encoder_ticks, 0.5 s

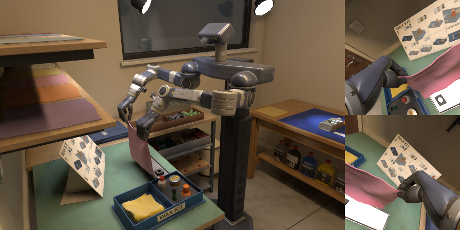R joints 64 97 -86 108 76 -60 52, 511 -220 1072, -1 14 -99, 100 1 -1, 0, tips 17 42 125, 24 52 126, 7 48 126, -10 43 56, -22 42 51. L joints 26 101 -91 98 67 -71 77, 522 23 1072, -1 -9 -100, -100 7 0, 0, tips 13 -38 126, 23 -50 125, 6 -50 125, -10 -43 55, -22 -42 50. Torso joints 616. Base. Camera 955 988 1576, -49 -80 -35, -85 53 -3
2775,3156,1064,3272,2908,1362,2643,0,17,42,125,24,52,126,7,48,126,-10,43,56,-22,42,51,2340,3200,1014,3167,2808,1236,2921,0,13,-38,126,23,-50,125,6,-50,125,-10,-43,55,-22,-42,50,616,0,0,2048

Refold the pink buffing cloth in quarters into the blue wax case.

2725,3133,1039,3195,2891,1382,2617,0,16,57,119,22,43,123,5,40,121,-10,43,56,-22,42,51,2322,3166,988,3109,2781,1270,2892,0,16,-59,119,21,-41,122,6,-43,122,-10,-43,56,-21,-41,51,616,0,0,2048
